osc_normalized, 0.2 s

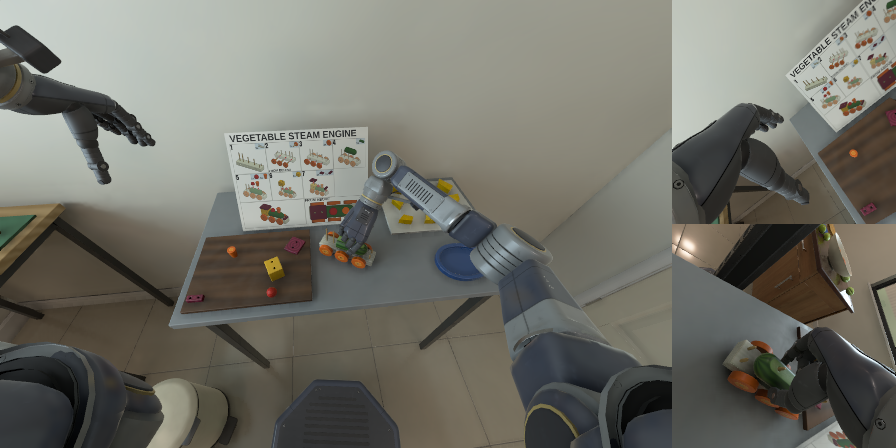R 491 -31 55, 11 26 -96, -93 36 -1, 22, tips 16 20 124, 16 69 126, 7 45 63, -10 43 56, -22 41 51. L 451 387 358, 0 0 -100, -100 0 0, 96, tips 15 12 123, 21 -106 124, 4 -106 125, -13 -107 122, -28 -104 102. Base. Camera 112 4 578, 66 2 -75, 3 -100 0

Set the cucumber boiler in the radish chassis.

[0.000, 0.000, 0.002, -0.015, 0.014, 0.001, 0.47, -0.002, -0.026, 0.002, -0.001, 0.023, 0.002, 0.000, 0.000, 0.000, 0.000, 0.000, 0.000, 0.000, 0.000, 0.000, 0.000, 0.000, 0.000, 0.000, 0.000, 0.000, -1.00, 0.000, 0.000, 0.000, 0.000, 0.000, 0.000, 0.000, 0.000, 0.000, 0.000, 0.000, 0.000, 0.000, 0.000, 0.000, 0.000, 0.000, 0.000]
